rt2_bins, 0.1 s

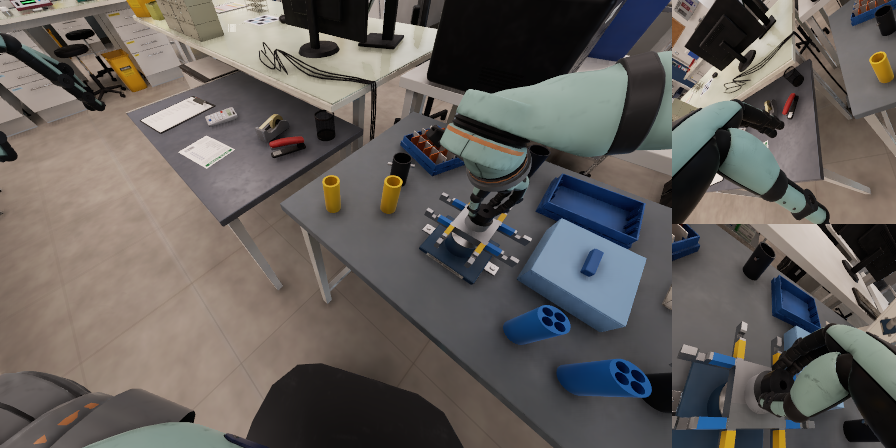R 483 -142 125, 0 1 -100, 49 -87 -1, 23, tips 13 22 104, 18 56 105, 4 59 105. L 320 389 323, 0 0 -100, -100 0 0, 81, tips 13 10 103, 18 -89 104, 3 -90 105. Base. Camera 178 24 438, 56 20 -80, 26 -96 -5

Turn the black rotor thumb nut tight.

0 128 127 128 127 127 89 229 128 127 129 128 128 128 128 128 128 128 128 128 128 128 128 0 128 128 128 128 128 128 128 128 128 128 128 128
